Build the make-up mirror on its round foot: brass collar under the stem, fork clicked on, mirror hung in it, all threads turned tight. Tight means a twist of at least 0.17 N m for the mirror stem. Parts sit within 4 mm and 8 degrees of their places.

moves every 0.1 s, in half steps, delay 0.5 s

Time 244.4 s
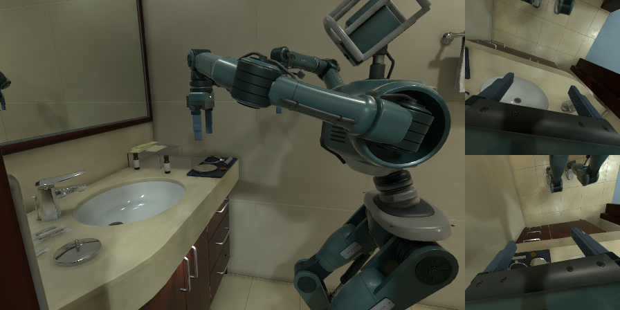C514 R548523525501600500483500401110e611480566 L479534450500600500483500401110e512495385

hold
B501500497
B503501489
B506503478
B510505466
B513506456
B516506447
B518507440
B520508433
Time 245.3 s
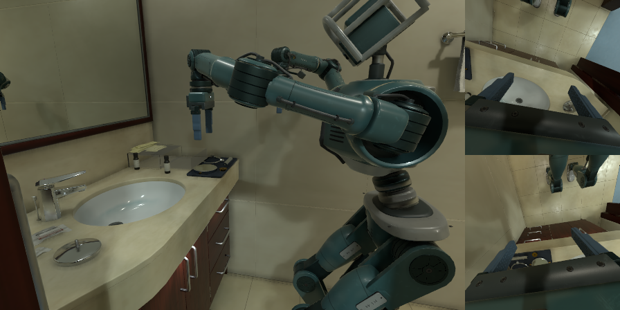C514 R550523526501600500481500402110e612480565 L478534452500600500481500402110e510495386

B521509428
B522509424
B523509422
B523508422
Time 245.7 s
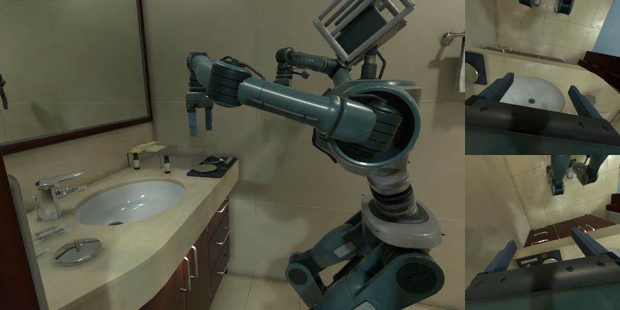C514 R557523533501600500465500406110e626480561 L474534472500600500465500406110e494495402

B523508424
B522508426
B520508431
B518508437
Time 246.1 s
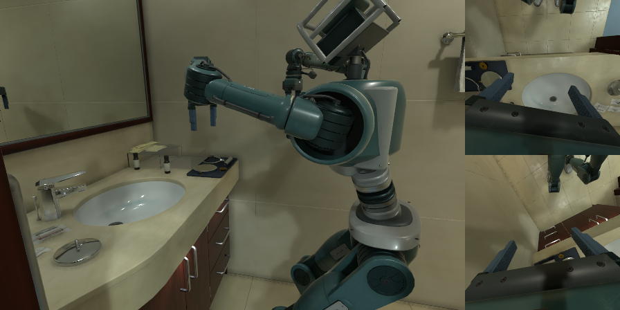C514 R568523540500600500447500415110e638480555 L474534496500600499447500415110e482495420

B516507445
B514506453
B511504463
B508503473
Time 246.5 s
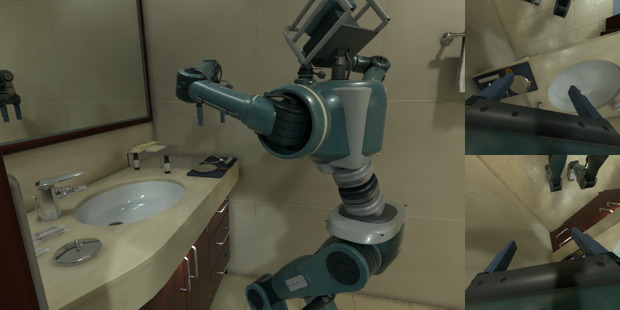C514 R581523545500600499429500429110e654480543 L481534524500600499429500430110e471495449

B504502484
hold
hold
hold
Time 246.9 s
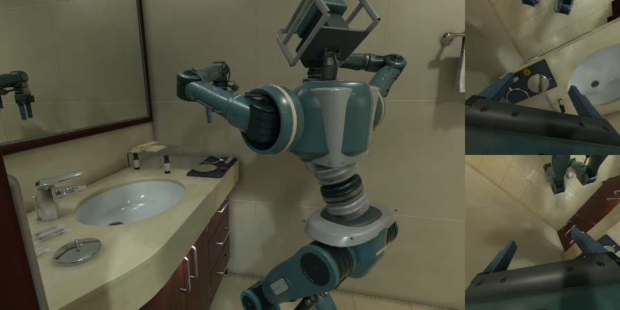C514 R591523546500600499419500442110e663480532 L488534542500600499419500442110e466495471

hold
L498524510500490500460
L496550522500478500460
L492582536500466500460
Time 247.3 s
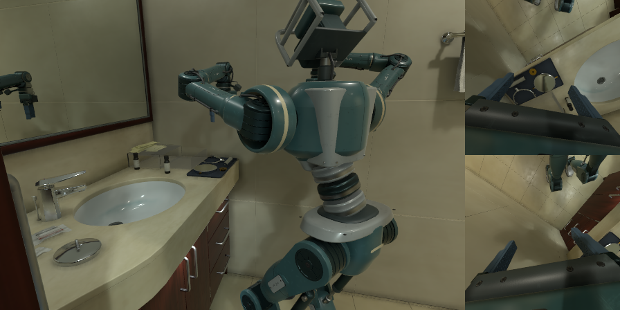C514 R594523546500600499416500445110e666480528 L491534546500600499416500445110e466495478

L490604546500456500460
L491616548500452500460
L491614550502452501464
L491614550502452501500
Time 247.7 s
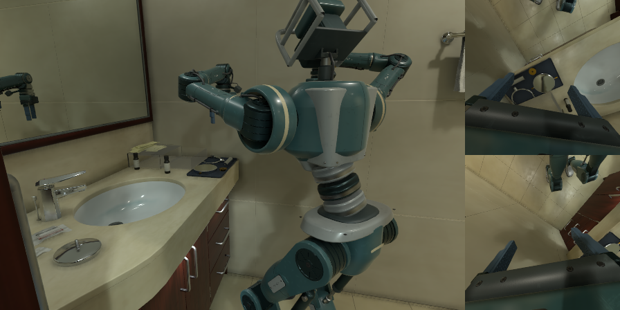C514 R594523546500600499417500445110e666480529 L491537548500600500419500441104e466496478

L491610548502454501500
L493590538502462501500
L493562527502474501500
L497532514502486501500
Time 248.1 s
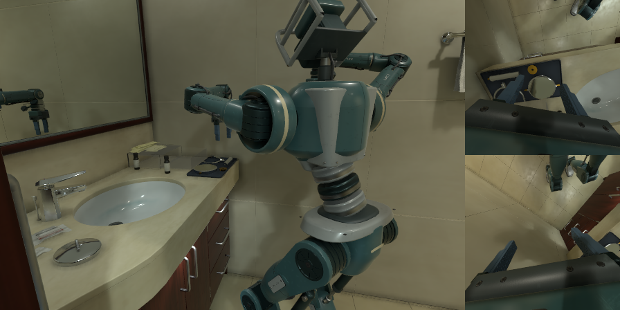C514 R594523546500600499417500445110e666480529 L489560557500600499443499418068e469506484

hold
L500500500
L497500501500500500500
hold
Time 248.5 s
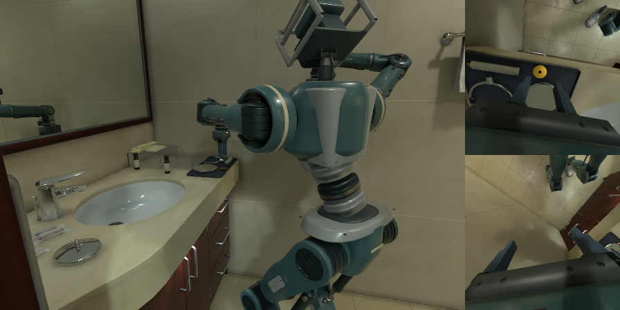C514 R594523546500600499417500445110e666480528 L487581566500600499471499404046e479519492

hold
L503512499
L500526500
L500542500
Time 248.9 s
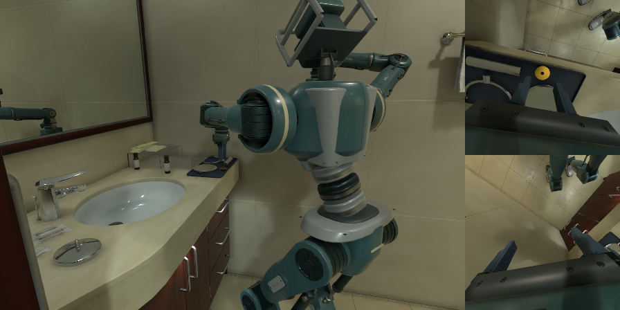C514 R594523546500600499417500445110e666480529 L487584567500600500475500403046e481521493

L500552500
L500550500
L500538500
L500524500
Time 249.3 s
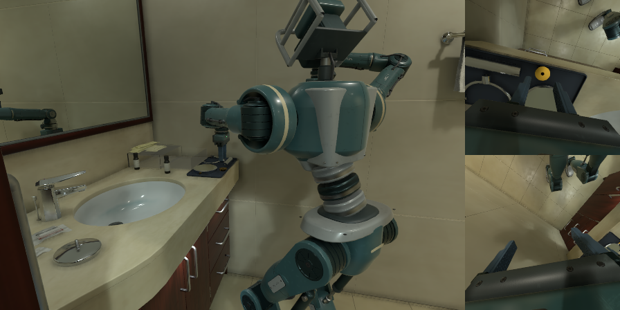C514 R594523546500600499417500445110e666480529 L487585567500600500475500403046e482522493

L500516500
L500508500
hold
L500500500500500500460
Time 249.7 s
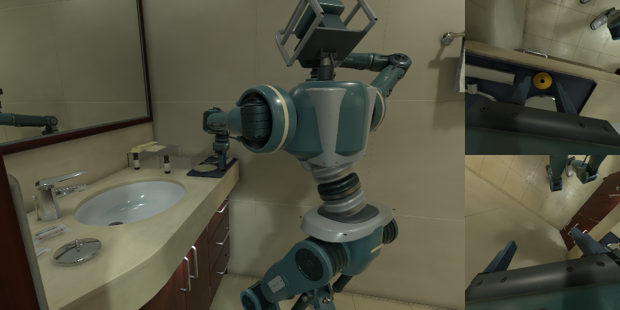C514 R594523546500600499417500445110e666480529 L487596568500600500475500403046e484527494

L500500500500500500460
L500500500500500500460
L500500500500500500490
L500498500500500500490
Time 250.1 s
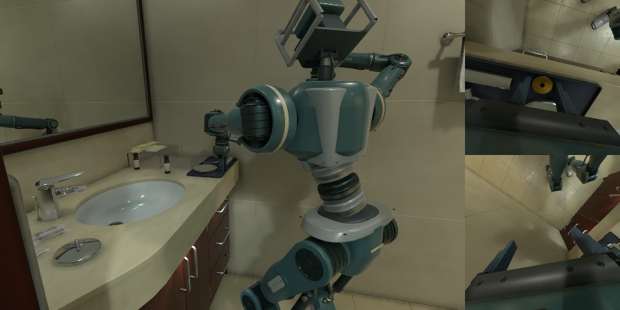C514 R594523546500600499417500445110e666480529 L487599567500600500475500403046e485529494

L500488500500500500490
L500474500
L500454500
L500438500
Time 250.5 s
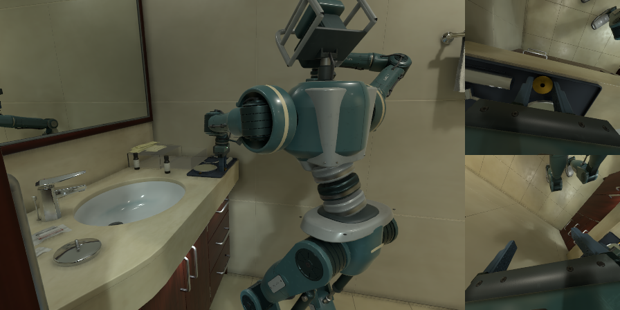C514 R594523546500600499417500445110e666480529 L487599567500600500475500403037e485529494

L500440500
L500454500
L500474500
hold
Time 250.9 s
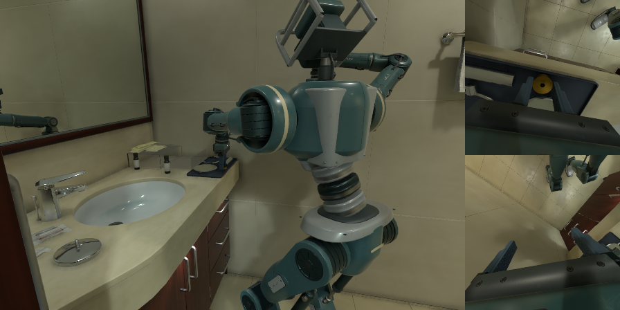C514 R594523546500600499417500445110e666480529 L487593567500600500475500403037e483526493

hold
hold
B500500503
B501501511
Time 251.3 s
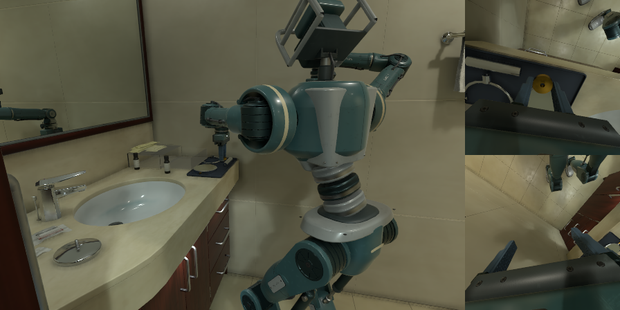C514 R594523546500600499417500445110e666480529 L487583568500600500475500403037e481521493

B502503522
B502505533
B503507544
B504508553
B505509561
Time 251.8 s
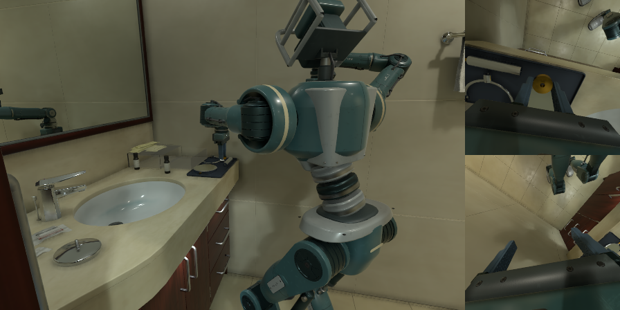C514 R594523546500600499417500445110e666480529 L487583567500600500475500403037e481521493

B505510567
B505511573
B505512576
B505512578
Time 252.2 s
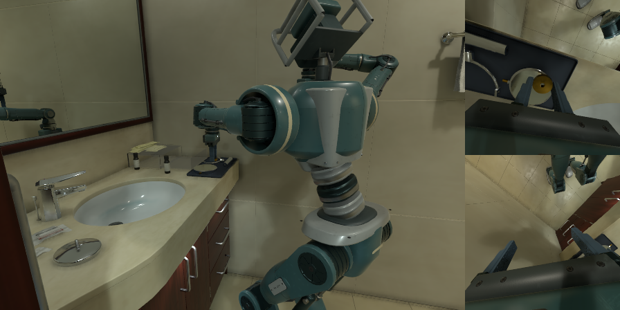C514 R582523548500600499422500437110e655480537 L473583558500600500484500401037e475521484

B505512577
B505511575
B505511570
B504510565
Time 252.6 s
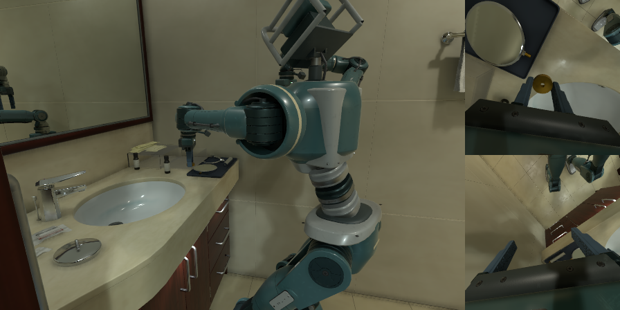C514 R556523547501600499436500423110e630480551 L448583536500600500504500400037e464521463

B504508558
B503507549
B503506539
B502504529
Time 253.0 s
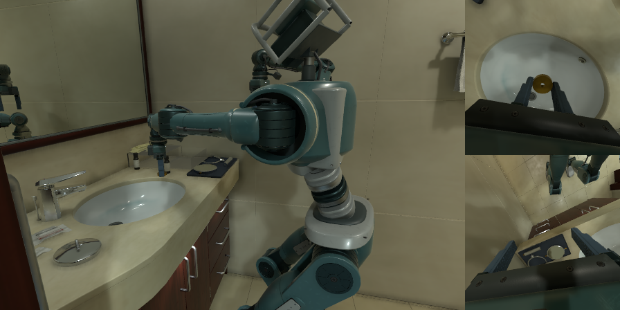C514 R527523539501600500456500410110e598479560 L425583503500600500527500404037e458521436

B502502518
hold
hold
hold
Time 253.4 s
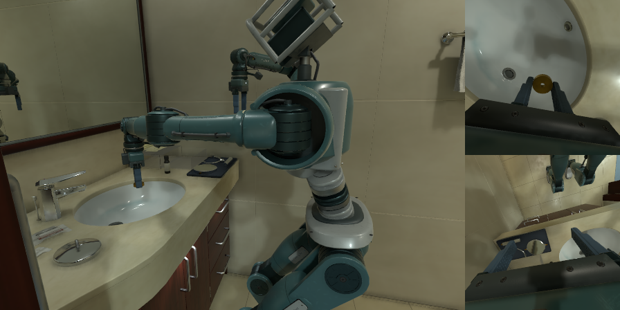C514 R507523529501600500473500404110e573479563 L412583475500600500544500410037e457521415

hold
hold
hold
R500500500500502500500
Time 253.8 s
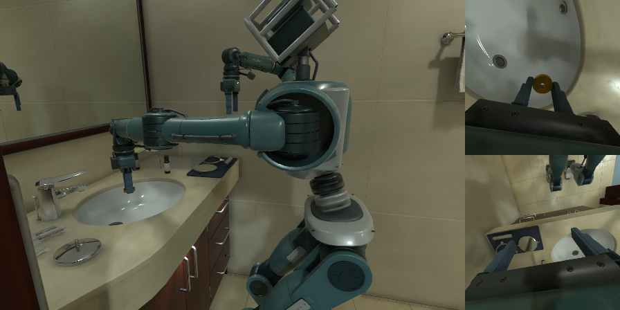C514 R500523525501600500479500402110e564480562 L409583465500600500550500413037e458521408

R500500504500506500500
R501500507499512502500
R502500512499518502500
R501498513499522502500
R500498515497528501500e515502500
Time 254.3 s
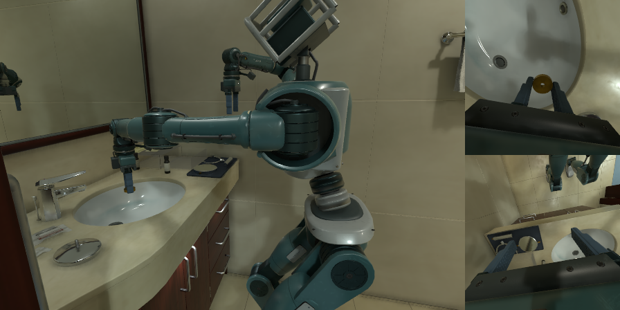C514 R501523525501600500479500402110e565480562 L410583465500600500549500413037e458521408

R503500519497534503500e519508501
R504500521497540503500e520512504
R503502525497544503500e518514503
R502502527495548502500e520516504
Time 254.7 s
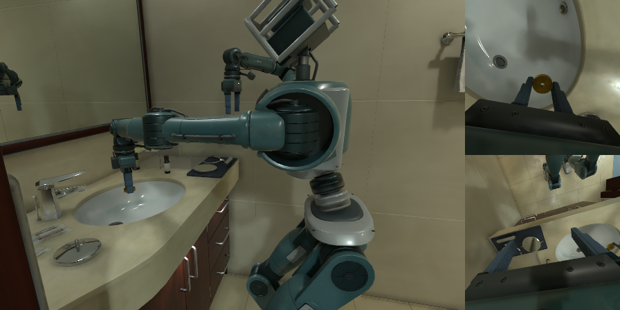C514 R501523527500600500468499405110e566481563 L410583465500600500549500413037e458521408

R504504527495552502500e522518504
R505504530493558501500e522520504
R505506530491560501500e521524506
R505508530491562501500e521526506
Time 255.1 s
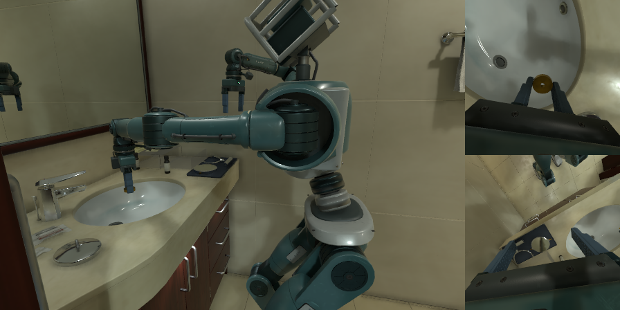C514 R502523531497600497444496417110e569483563 L410583465500600500549500413037e458521408

R505510530489566500500e521528506
R505512530487570499500e519530506
R503516529486572497500e515532506
R502518527486572497500e510534506
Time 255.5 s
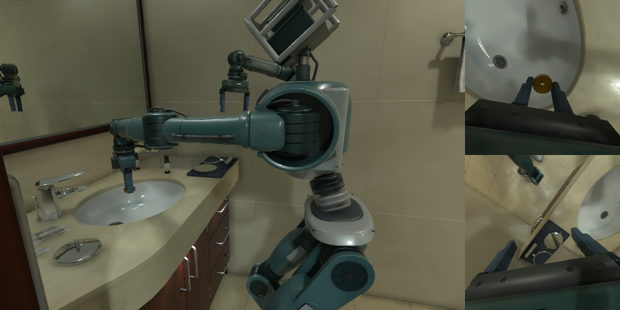C514 R502524537494600494415492447110e574487564 L410583465500600500549500413037e458521408

R501518524485572494500e508534507
R500520522483574493500e503536508
R496524520484574491500e501538509
R493524517483574489500e496536509
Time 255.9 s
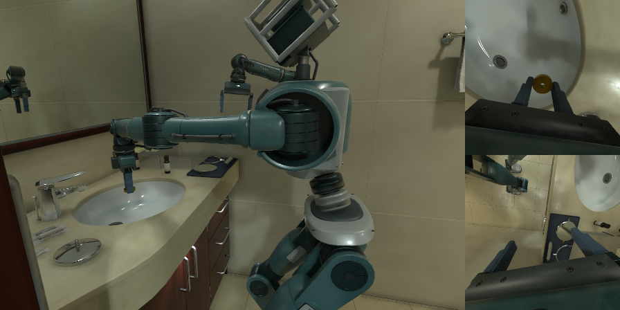C514 R503526544490599489401490496110e578493566 L410583465500600500549500413037e458521408

R490524513484574487500e492534510
R487526512484572487500e490534509
R486526509484572485500e486534509
R484524507485570483500e484528509
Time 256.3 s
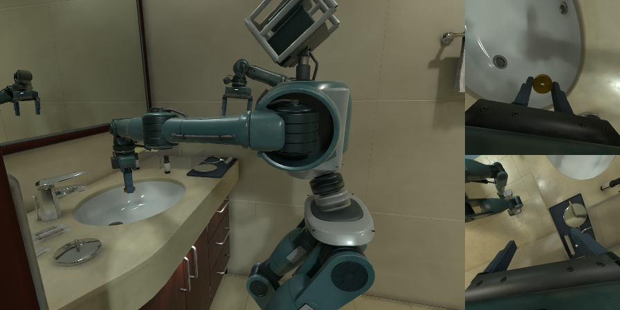C514 R503531549487598484414497551110e580501567 L410583465500600500549500413037e458521408

R481522503486570481500e481524510
R480522501488568482500e475520509
R480520501490566481500e475516509
R480518501493566480500e475512507
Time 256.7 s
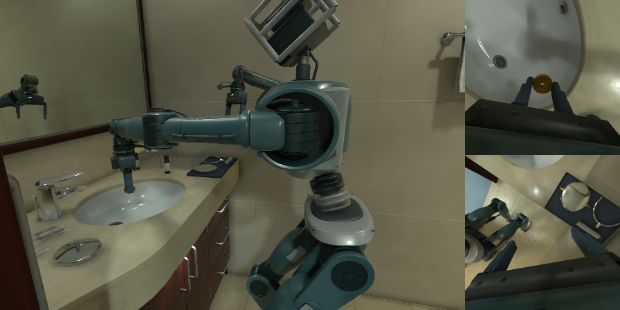C514 R501536552486597479453513588110e579509569 L410583465500600500549500413037e458521408

R478516500495564481500e472510506
R478514500497562481500e472508506
R478512500497560481500e473506504
R478510500499560482500
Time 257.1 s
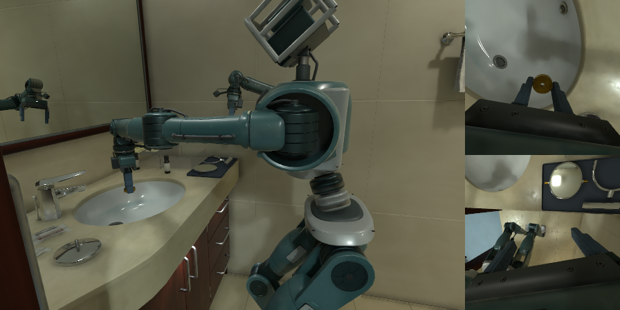C514 R497541552488596476506525597110e574514571 L410583465500600500549500413037e458521408

R480508501502558484500
R481504503504554484500e478486502 Le501500498
R483502504505554487500e483480500
R484500507506560485500e481478499
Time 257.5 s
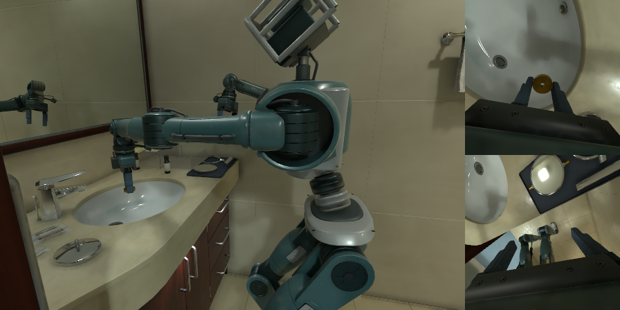C514 R492544552491597478553524582110e568516572 L410583465500600500549500413037e458521408

R484500509508560486500e479480498
R486498507508550490500e484482498
R490498509507544492500e487488499
R492496510507540492500e486486499
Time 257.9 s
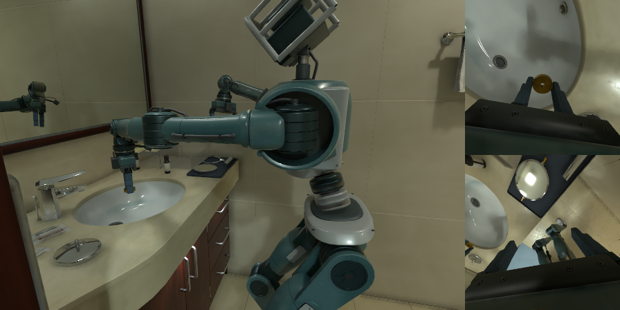C514 R488546553494598482581515556110e562517573 L410583465500600500549500413037e458521408

R493498508507536494500e492486499
R494496509508534497500e490486498
R496496509508530497500e492490499
R495496507505524498500e492492499
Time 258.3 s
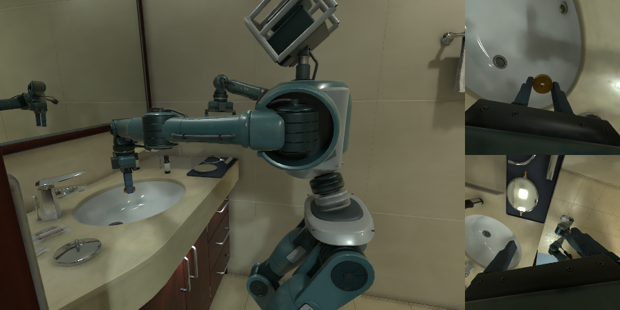C514 R485546554497599489598505519110e558513573 L410583465500600500549500413037e458521408

R496498505505520498500e496490499
R498496506504516500500
R500496504503512499500
R501498503503506499500
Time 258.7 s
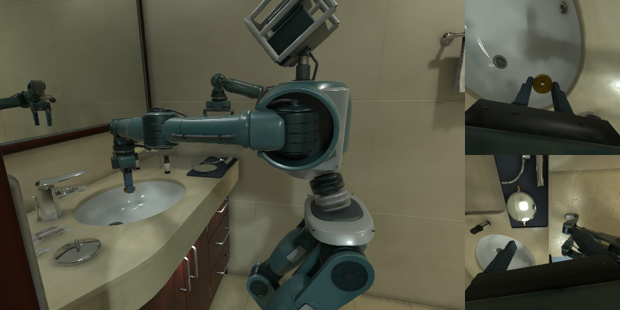C514 R484545556499600496600501492110e556510573 L410583465500600500549500413037e458521408

hold
R500500500500500500500
hold
hold
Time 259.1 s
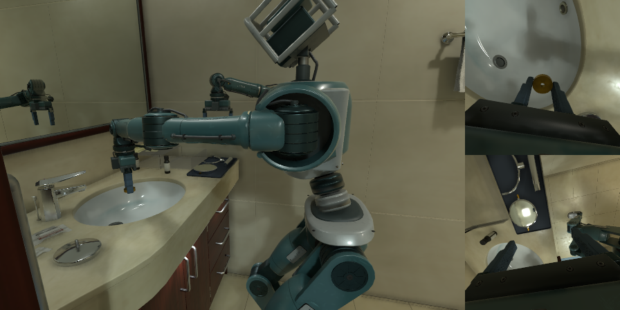C514 R483544558500600499597500477110e555508573 L410583465500600500549500413037e458521408

R503512510500500500460 L497498481
R504526523499500497460 L493498458
R506542539498500495460 L488496428
R510556551499500493460 L483496407
R512560556499500493460 L480494395
R512560556500498494460 L480494393
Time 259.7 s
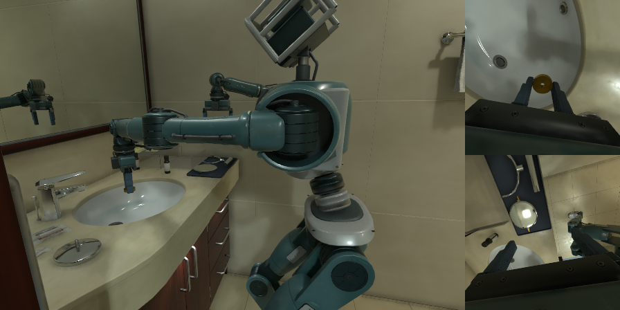C514 R483544558500600500597500476110e554508573 L410583465500600500549500413037e458521408

R510560556500498494462 L480494393
R510560556499500493500 L480494393
R512562556499500493500 L481494391
R510560556500498496500 L482494394
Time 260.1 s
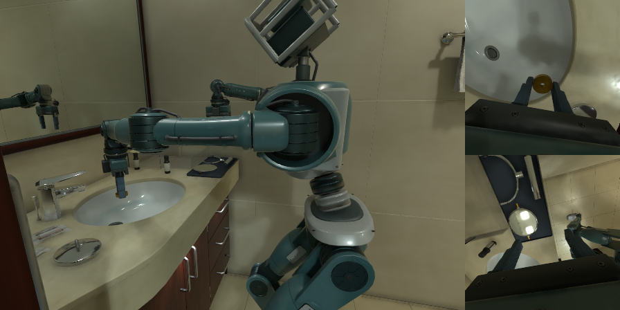C514 R485553566504600499597496476080e556511573 L407582451500600500549500413037e454520393

R510560556500498496500e483500500 L482494394
R509558553499500493500e477496499 L483494398
R506544543 L486496421
R505532530501500498500 L491498447
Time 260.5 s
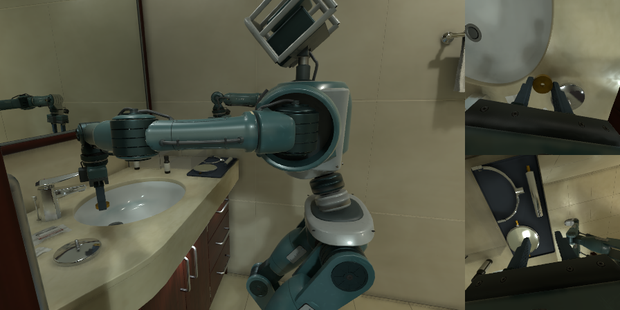C514 R487568580510599497597490476040e557514573 L402581425500600500549500413037e455519369

R504516517 L495498474
hold
R500500500500500500500
hold
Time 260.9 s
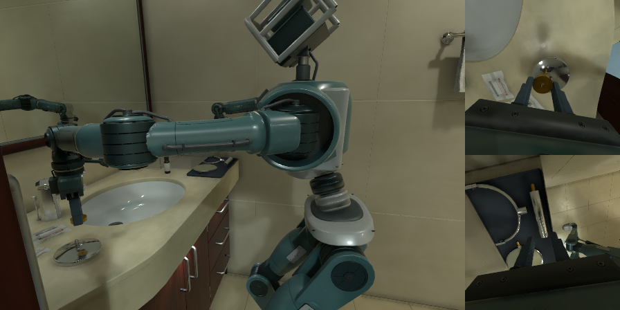C514 R489579590514599496596486477033e554514573 L399580405500600500549500413037e458518359

hold
hold
R505510498503500510497 L504510506
R510520497506502517500 L509522510
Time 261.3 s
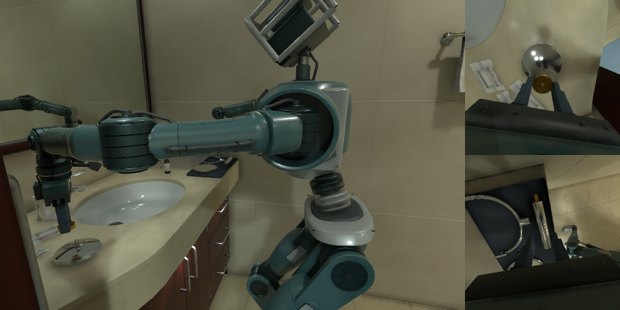C514 R490584594515599496596485477033e552514573 L397580397500600500549500413037e459518355

R512536496505502519500 L512534513
R508548497503502519500 L510538513
R505548498 L505538509
R503540499501500503500 L504534501
R500528500 L500530500
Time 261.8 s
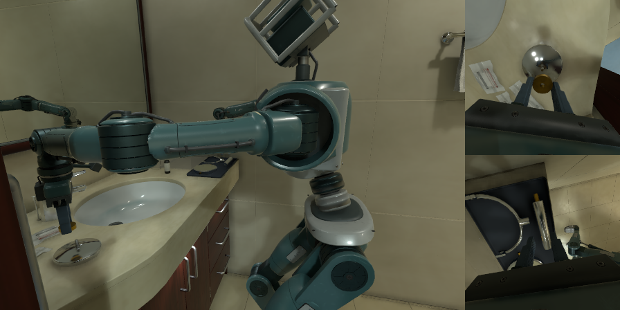C514 R491586594508600498597492477030e557516573 L398582399500600500549500413037e459519356

R500516500 L499528497
R500508500 L498522499
L500516500
hold
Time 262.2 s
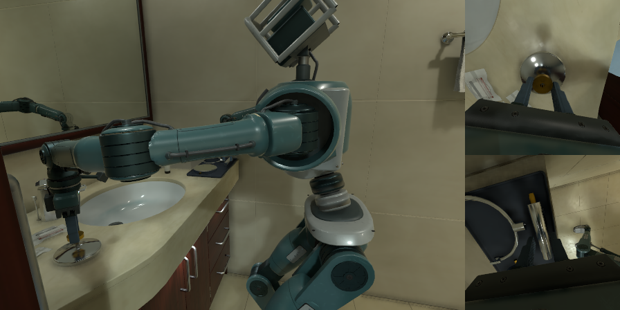C514 R493595593500600500597500476030e562518573 L400589400500600500549500413037e459522356

hold
R500500500500500500470
hold
hold
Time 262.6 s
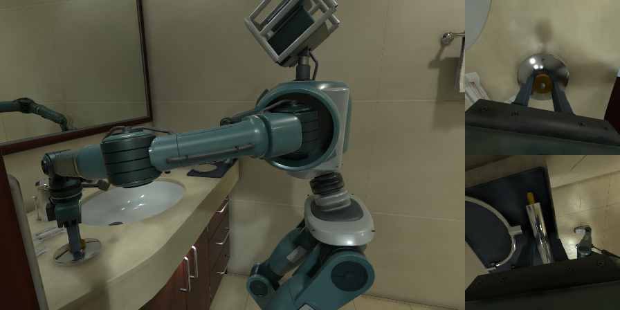C514 R493598593500600500597500476030e561518573 L399595400500600500549500413037e459525357

hold
R498492499
R498482499
R498472499
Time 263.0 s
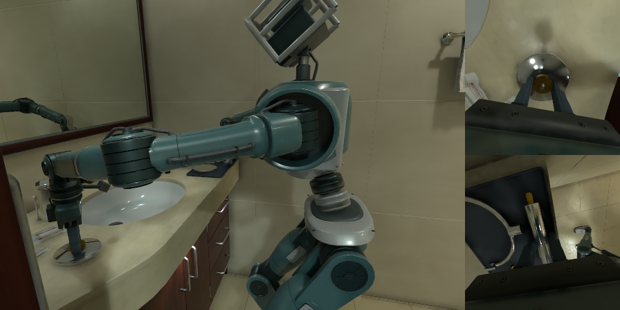C514 R493598593500600500597500476027e561518573 L399595400500600500549500413037e459525357

R499470497
R501476496
R501488498
hold
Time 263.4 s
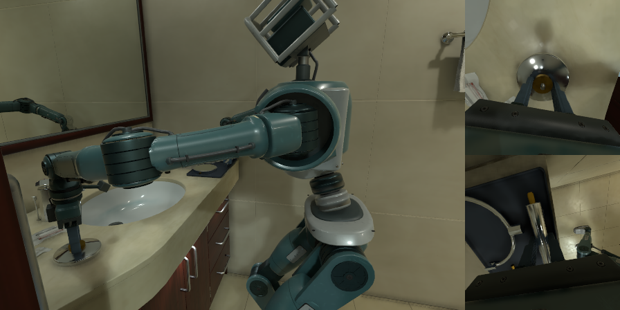C514 R492597593500600500597500476022e561518573 L399595400500600500549500413037e459525357

hold
L500502500500500500511
hold
hold
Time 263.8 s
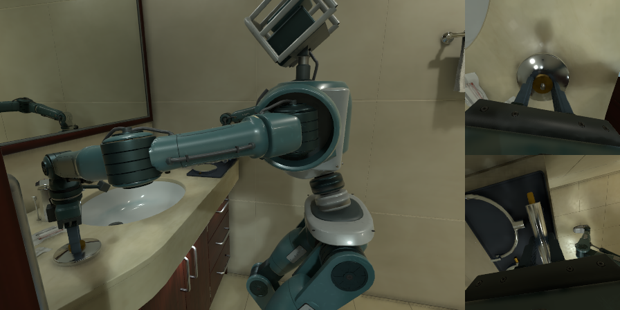C514 R493592593500600500597500476023e562518573 L399595400500600500549500413037e459525357

hold
R498490495 L500492500
R496478488 L500476500
R490464470499492504500 L506456513503492497500
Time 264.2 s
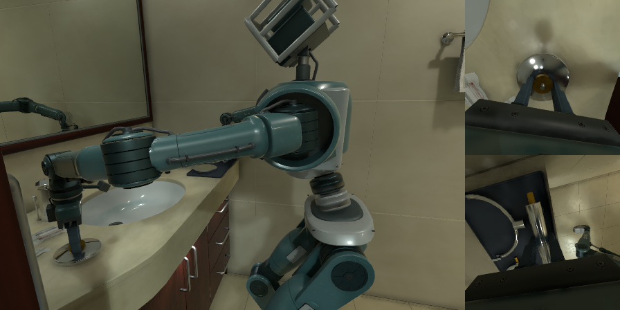C514 R492592593500600500597500476023e563518573 L399595400500600500549500413041e459525357

R482454448495480507500 L516444536507476494500
R470458425491460512500 L526442564509460488497
R454474406488434519500 L539450591511444483500e487478532
R446486392488418525500 L546456607512434477500
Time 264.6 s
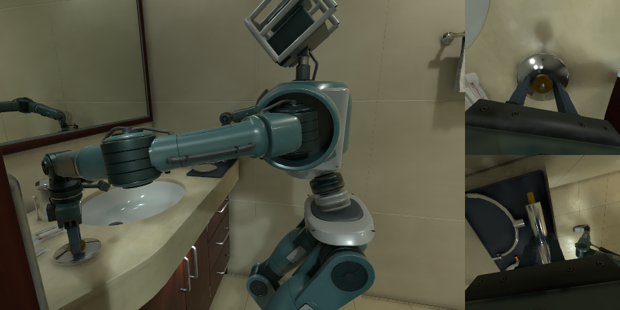C514 R492590592500600500597500476023e563518573 L400593400500600500549500413048e459524357

R444488387490414530500 L547458609510430474500
R443488384492412536500 L546456611509430473500
R442488386494412541500e477490499 L547456609506432470500
R442490386499414545500e472488500 L547456609504432467500
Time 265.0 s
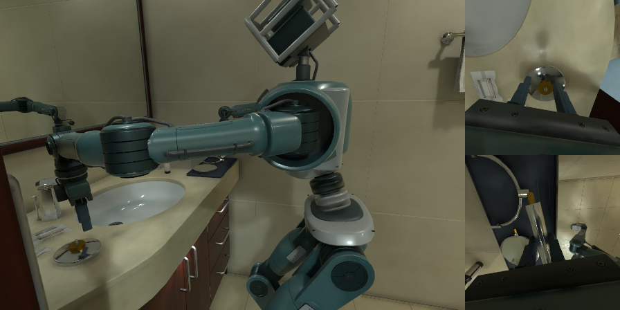C514 R485582576492599493599509507023e564518573 L405581413507599507572500431045e457519360

R442488386502418548500e466492499 L545458608503434465500
R443488384508420551500e460494499 L545458608500434463500
R442486386511422554500e451496498 L547456609498436462500
R442486386514424557500e448496496 L547454609497438460500
